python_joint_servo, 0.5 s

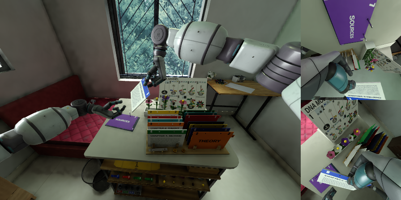R joints 134 26 -88 80 110 -96 144, 790 18 337, -10 71 -70, -5 -71 -71, 0, tips 21 49 153, 25 68 155, 9 55 79. L joints 85 55 -61 85 -27 65 -72, 780 187 198, 19 -87 45, 25 49 84, 7, tips 22 -39 153, 24 -77 154, 9 -54 93. Torso joints 381. Base. Head 0 32. Camera 243 0 573, 85 0 -53, 0 -100 0
right.servo_j([2.334, 0.460, -1.539, 1.398, 1.914, -1.679, 2.516])
right.gripper.move(0.000)
right.move_thumb(0.021, 0.049, 0.153)
right.move_index(0.025, 0.068, 0.155)
right.move_middle(0.009, 0.055, 0.079)
left.servo_j([1.480, 0.968, -1.056, 1.481, -0.471, 1.132, -1.254])
left.gripper.move(0.007)
left.move_thumb(0.022, -0.039, 0.153)
left.move_index(0.024, -0.077, 0.154)
left.move_middle(0.009, -0.054, 0.093)
torso.move(0.381)
base.move(0.000, 0.000, 0.000)
head.move(-0.002, 0.559)

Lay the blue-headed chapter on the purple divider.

right.servo_j([2.299, 0.465, -1.507, 1.376, 1.981, -1.638, 2.638])
right.move_thumb(0.023, 0.065, 0.148)
right.move_index(0.028, 0.054, 0.149)
left.servo_j([1.464, 0.860, -1.000, 1.340, -0.419, 1.308, -1.430])
left.move_thumb(0.022, -0.038, 0.153)
left.move_middle(0.009, -0.054, 0.092)
head.move(-0.002, 0.562)
